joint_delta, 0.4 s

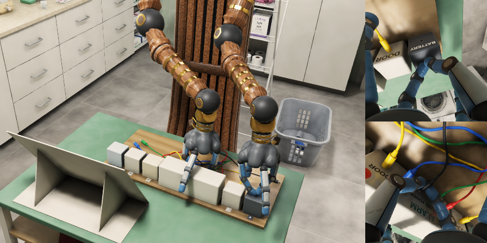R joints -12 36 -54 51 23 -73 -27, 636 141 907, 11 -2 -99, 17 99 0, 6, tips 0 -14 178, 139 0 161, 0 11 177, -140 0 161. L joints -33 30 68 74 -26 -75 -100, 722 354 956, 19 8 -98, -35 94 1, 0, tips 0 8 179, 116 0 177, 0 -6 178, -115 0 177. Torso joints 694. Camera 1743 361 1854, -81 -21 -55, -28 96 5

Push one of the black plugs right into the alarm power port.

R493510504481506509494494t500527481i501500499m500465472r500500500 L509502501480503513499500t500493497i500500500m500510495r499500500 T499
